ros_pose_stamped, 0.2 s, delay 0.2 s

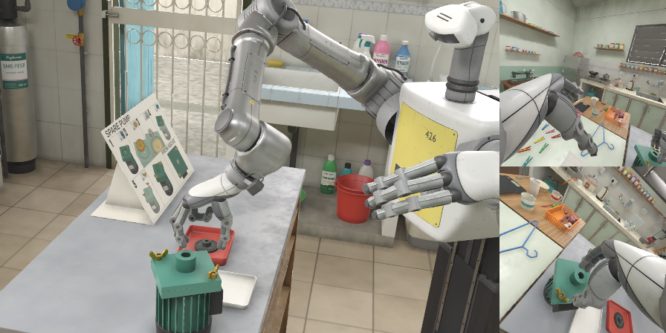R 609 39 229, 0 -1 -100, 91 -42 0, 57, tips 13 14 134, 26 87 136, 7 88 135, -10 44 71. L 434 415 489, 53 -58 -62, -84 -43 -32, 104, tips 9 10 133, 25 -112 135, 7 -113 135, -11 -113 131. Base. Camera 856 1054 818, -29 -88 -38, -96 29 6
right_pose: {position: {x: 0.6089, y: 0.0392, z: 0.2292}, orientation: {x: 0.841, y: 0.540, z: -0.001, w: 0.002}}
right_gripper: {position: 0.0573}
right_thumb: {thumb_x: 0.0126, thumb_y: 0.0141, thumb_z: 0.1340}
right_index: {index_x: 0.0255, index_y: 0.0875, index_z: 0.1356}
right_middle: {middle_x: 0.0068, middle_y: 0.0878, middle_z: 0.1355}
right_ring: {ring_x: -0.0105, ring_y: 0.0436, ring_z: 0.0711}
left_pose: {position: {x: 0.4337, y: 0.4148, z: 0.4894}, orientation: {x: 0.729, y: -0.529, z: 0.426, w: 0.086}}
left_gripper: {position: 0.1037}
left_thumb: {thumb_x: 0.0088, thumb_y: 0.0099, thumb_z: 0.1331}
left_index: {index_x: 0.0249, index_y: -0.1125, index_z: 0.1348}
left_middle: {middle_x: 0.0065, middle_y: -0.1125, middle_z: 0.1353}
left_ring: {ring_x: -0.0114, ring_y: -0.1132, ring_z: 0.1313}
base: {forward: 0.0000, left: 0.0000, turn_left: 0.000}

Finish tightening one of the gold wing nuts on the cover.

right_pose: {position: {x: 0.6264, y: 0.0220, z: 0.2314}, orientation: {x: 0.660, y: 0.751, z: 0.003, w: -0.001}}
right_gripper: {position: 0.0579}
right_thumb: {thumb_x: 0.0123, thumb_y: 0.0138, thumb_z: 0.1340}
right_index: {index_x: 0.0255, index_y: 0.0873, index_z: 0.1354}
right_middle: {middle_x: 0.0069, middle_y: 0.0882, middle_z: 0.1354}
right_ring: {ring_x: -0.0103, ring_y: 0.0441, ring_z: 0.0705}
left_pose: {position: {x: 0.4339, y: 0.4149, z: 0.4893}, orientation: {x: 0.729, y: -0.529, z: 0.426, w: 0.086}}
base: {forward: -0.0001, left: 0.0002, turn_left: 0.000}
